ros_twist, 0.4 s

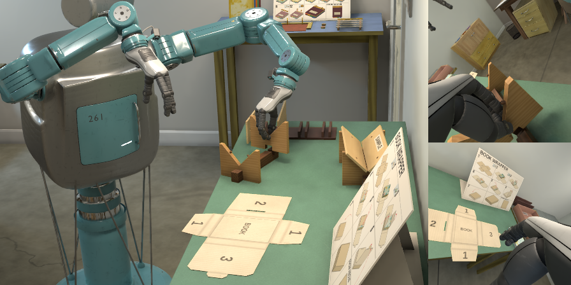R 585 -59 276, 0 0 -100, 100 0 0, 96, tips 15 -12 123, 21 106 124, 4 106 125. L 501 330 79, 1 -4 -100, -22 97 -4, 5, tips 15 -35 124, 19 -56 126, 5 -56 125. Base. Camera 2028 -837 777, -79 51 -35, 56 83 -6

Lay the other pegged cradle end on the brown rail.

right_twist: {linear: {x: 0.000, y: 0.000, z: 0.000}, angular: {x: 0.00, y: 0.00, z: 0.00}}
right_gripper: {position: 0.096}
right_thumb: {thumb_x: 0.000, thumb_y: 0.000, thumb_z: 0.000}
right_index: {index_x: 0.000, index_y: 0.000, index_z: 0.000}
right_middle: {middle_x: 0.000, middle_y: 0.000, middle_z: 0.000}
left_twist: {linear: {x: -0.002, y: 0.001, z: -0.001}, angular: {x: 0.00, y: -0.01, z: 0.09}}
left_gripper: {position: 0.000}
left_thumb: {thumb_x: 0.000, thumb_y: 0.000, thumb_z: 0.000}
left_index: {index_x: 0.000, index_y: 0.000, index_z: 0.000}
left_middle: {middle_x: 0.000, middle_y: 0.000, middle_z: 0.000}
cmd_vel: {linear: {x: 0.000, y: 0.000}, angular: {z: 0.000}}
